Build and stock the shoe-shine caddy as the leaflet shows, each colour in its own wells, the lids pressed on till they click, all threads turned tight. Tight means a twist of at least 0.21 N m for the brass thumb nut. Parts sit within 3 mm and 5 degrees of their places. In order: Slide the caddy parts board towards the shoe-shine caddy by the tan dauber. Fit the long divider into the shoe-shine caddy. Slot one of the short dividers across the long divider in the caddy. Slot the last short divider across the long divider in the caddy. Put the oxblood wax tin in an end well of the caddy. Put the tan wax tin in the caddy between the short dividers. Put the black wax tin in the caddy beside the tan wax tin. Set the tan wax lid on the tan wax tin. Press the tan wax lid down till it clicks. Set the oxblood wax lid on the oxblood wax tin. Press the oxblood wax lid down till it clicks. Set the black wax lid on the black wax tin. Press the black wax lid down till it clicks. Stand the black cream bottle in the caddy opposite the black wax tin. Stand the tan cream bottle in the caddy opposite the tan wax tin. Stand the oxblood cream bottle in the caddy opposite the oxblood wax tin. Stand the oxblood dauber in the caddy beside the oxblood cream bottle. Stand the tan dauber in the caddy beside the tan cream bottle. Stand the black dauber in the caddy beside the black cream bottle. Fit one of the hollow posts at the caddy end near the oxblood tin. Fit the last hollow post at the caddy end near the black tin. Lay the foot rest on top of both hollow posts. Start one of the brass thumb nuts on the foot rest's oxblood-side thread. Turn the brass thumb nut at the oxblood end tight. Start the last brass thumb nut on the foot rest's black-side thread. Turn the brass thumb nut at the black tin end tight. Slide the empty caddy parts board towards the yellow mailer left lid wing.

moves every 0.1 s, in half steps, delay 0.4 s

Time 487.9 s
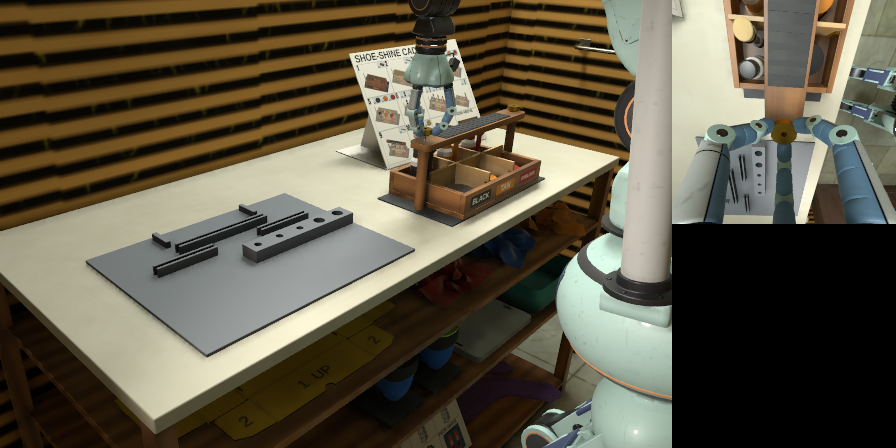C526 R547591550501600499533498406023t500480646i517510646m484510645e588475495

R500506500
R498504500
R500500500
Ri487492493m512495494
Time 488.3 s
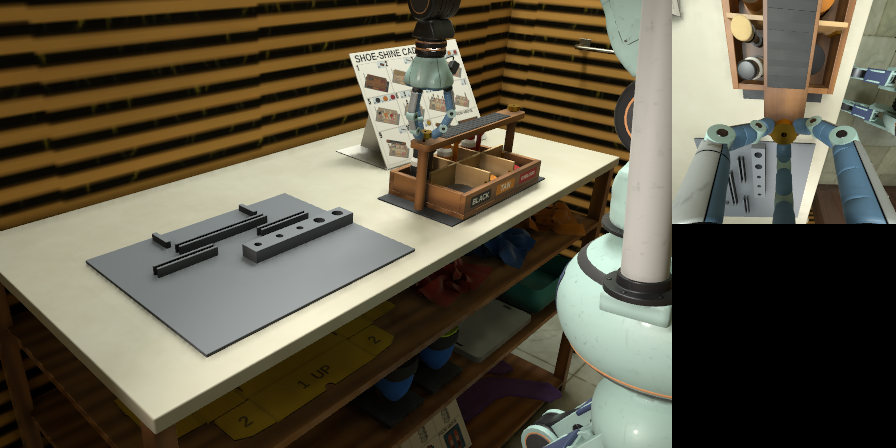C526 R547592550501600499533498406023t500480646i517511646m483509646e587476495

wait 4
R498500500500544500500t500514494i479488488m520491489
R498500500500590500500t500520490i473484482m526487483
R500500500502608500500i472485481m526486483
R500500498502608498500t501520489
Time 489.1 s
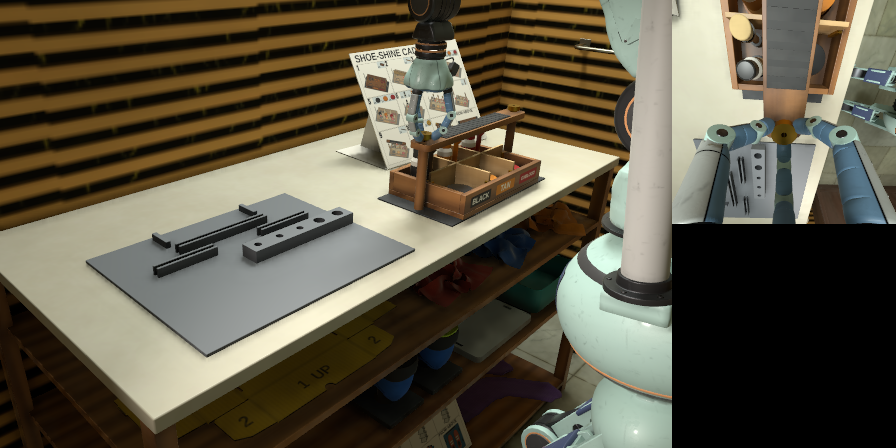C526 R547593550501600499533498406023t500480646i517510646m483510646e587476496

R500500498500610498500
R500500498500608500500i472485481
R500500498500608500500
R500500498500608498500
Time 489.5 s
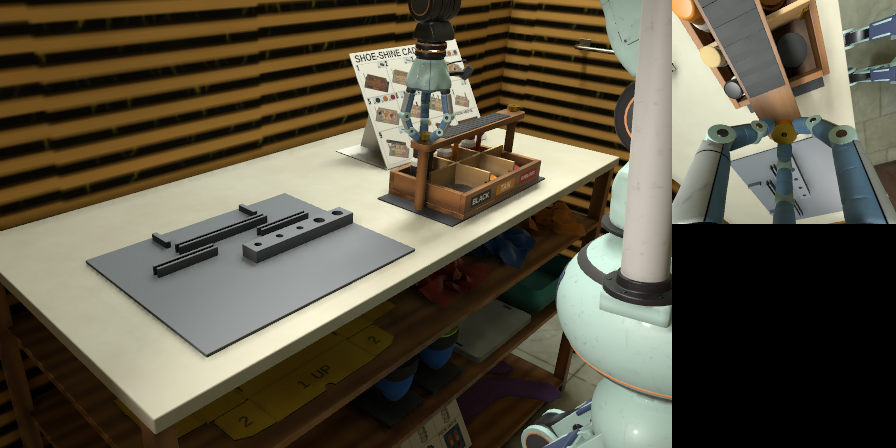C526 R547593550501600499491499400022t500480646i517510646m485510645e587476495

R501500496500608498500
R501500496500608498500
R499500496500608498500
R499500496500606500500
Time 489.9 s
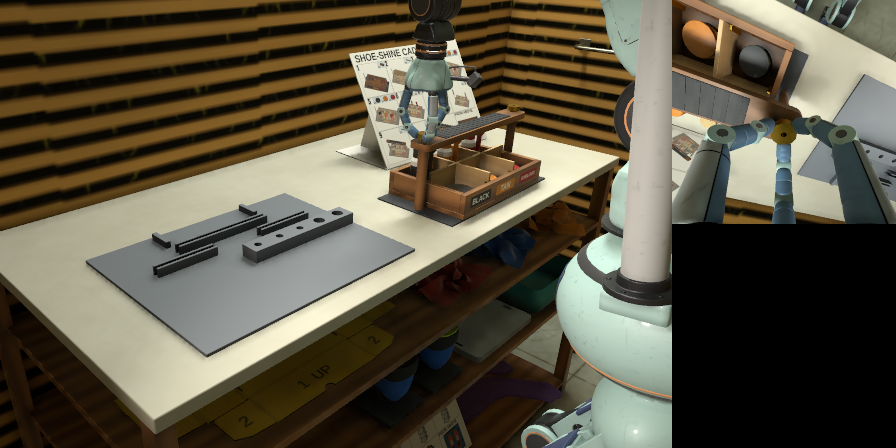C526 R547593550501600499420500440022t500480645i517510646m484509645e587476495

R499500496500610500500
R499500496500610498500m527488483
R497500495500610498500
R496500497500608498500
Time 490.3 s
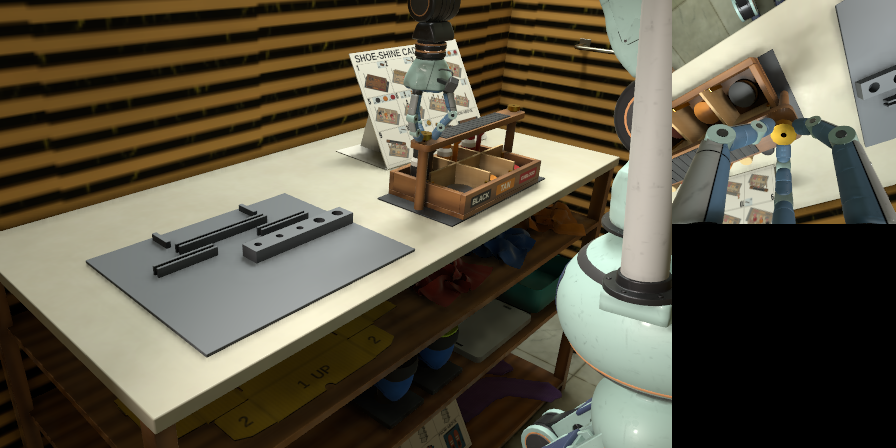C526 R547593550502600499404502527022t500480645i516510645m484509645e587476495

R496500497500608500500
R496500497500608500500i474483481m528488482
R496500497500610498500
R496500497500608498500
